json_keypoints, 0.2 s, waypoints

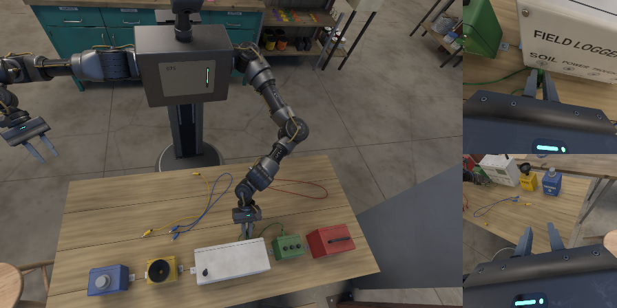R 368 -500 308, 66 38 -64, 50 -87 -1, 30. L 714 138 56, 67 -5 -74, -7 -100 0, 13. Camera 872 -89 1020, -48 23 -85, 25 96 12
{"right": {"points": [288.0, -545.8, 385.3, 355.0, -477.8, 308.4, 380.1, -521.6, 308.1]}, "left": {"points": [633.3, 143.9, 144.3, 712.9, 122.1, 55.6, 715.2, 154.5, 55.7]}}

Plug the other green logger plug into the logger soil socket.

{"right": {"points": [288.7, -545.9, 385.1, 355.6, -477.9, 308.1, 380.8, -521.7, 307.8]}, "left": {"points": [637.7, 143.6, 144.2, 717.7, 128.1, 55.5, 719.1, 148.2, 55.5]}}
